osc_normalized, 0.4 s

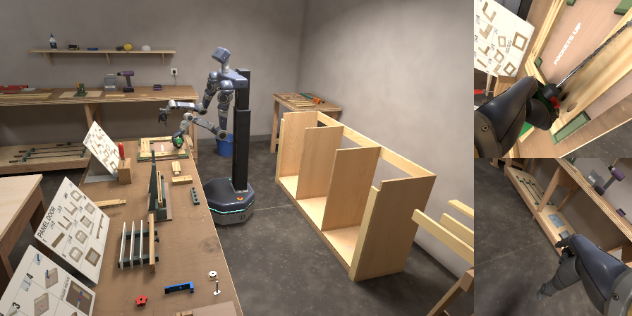R 540 -365 40, 10 -2 -100, 53 -84 7, 72, tips 15 -12 123, 15 105 124, 6 43 74, -10 40 66, -21 39 60. L 448 266 53, -12 35 -93, -99 7 15, 0, tips 16 -36 120, 20 -50 122, 5 -43 120, -12 -46 120, -30 -55 110. Base. Camera 602 2332 924, -26 -87 -42, -96 27 3

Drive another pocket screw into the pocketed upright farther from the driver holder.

[0.000, 0.000, 0.000, 0.000, 0.000, 0.000, -0.50, 0.000, 0.000, 0.000, 0.000, 0.000, 0.000, 0.000, 0.000, 0.000, 0.000, 0.000, 0.000, 0.000, 0.000, 0.000, 0.000, -0.096, -0.026, 0.000, 0.000, 0.000, 1.00, 0.000, 0.000, 0.000, 0.000, 0.000, 0.000, 0.000, 0.000, 0.000, 0.000, 0.000, 0.000, 0.000, 0.000, 0.000, 0.000, 0.000, 0.000]
